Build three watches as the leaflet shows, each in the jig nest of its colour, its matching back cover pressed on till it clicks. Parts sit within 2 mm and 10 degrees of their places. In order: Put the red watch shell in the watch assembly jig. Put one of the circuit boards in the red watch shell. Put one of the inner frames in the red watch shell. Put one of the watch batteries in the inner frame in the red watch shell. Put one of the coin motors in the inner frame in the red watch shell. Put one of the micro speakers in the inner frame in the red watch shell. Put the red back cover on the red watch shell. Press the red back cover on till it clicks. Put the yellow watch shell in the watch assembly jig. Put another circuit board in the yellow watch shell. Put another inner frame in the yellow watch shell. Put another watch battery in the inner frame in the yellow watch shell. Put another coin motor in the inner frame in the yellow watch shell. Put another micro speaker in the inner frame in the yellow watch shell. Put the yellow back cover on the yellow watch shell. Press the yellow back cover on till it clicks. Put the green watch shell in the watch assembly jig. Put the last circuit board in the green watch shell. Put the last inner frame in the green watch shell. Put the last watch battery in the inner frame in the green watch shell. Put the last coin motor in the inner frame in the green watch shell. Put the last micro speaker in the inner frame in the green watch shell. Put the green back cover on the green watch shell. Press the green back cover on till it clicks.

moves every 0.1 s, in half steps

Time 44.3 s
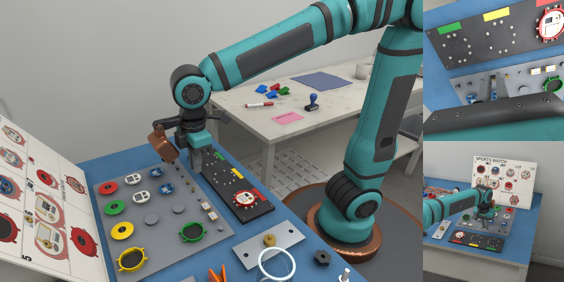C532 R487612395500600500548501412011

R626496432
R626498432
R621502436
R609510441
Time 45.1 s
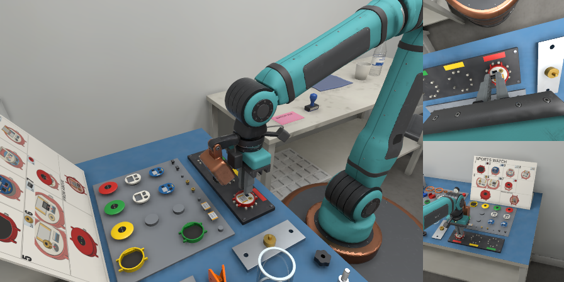C532 R518615378499600501548501412011

R505516498
R502510501
hold
hold
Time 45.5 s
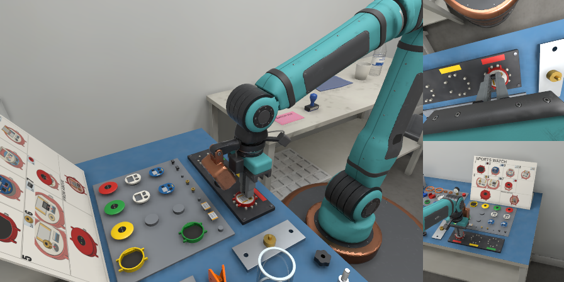C532 R519618378500600500548500412011

hold
hold
R502498501500500500512
hold
hold
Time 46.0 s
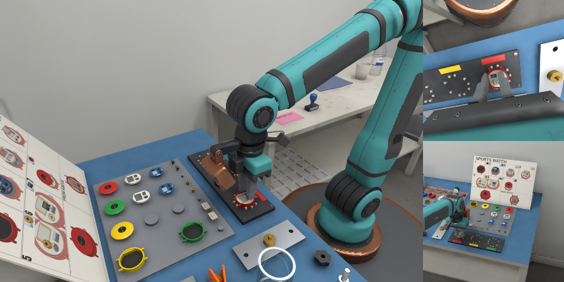C532 R519618378500600500548500412022

hold
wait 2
R500486500500500500539
R493474501
R468462505
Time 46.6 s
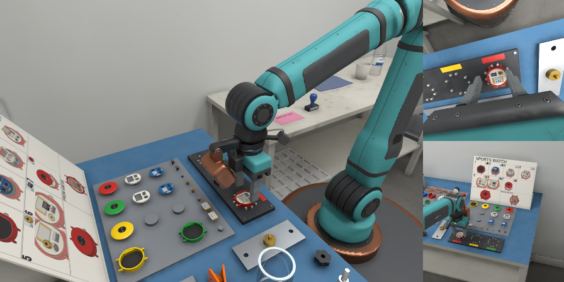C532 R519616378500600500548500412062

R436460509
R399468514
R372480517
R355492519
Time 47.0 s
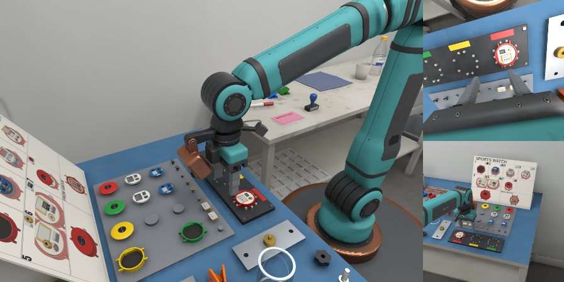C532 R503612379500600500548500412062

R350496521
R347498522
R347498522
R346498519
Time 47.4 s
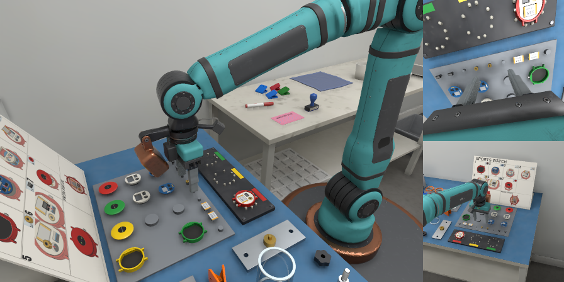C532 R479612383500600500548500412062

R346500519
R348500520
R347500522
R347498522
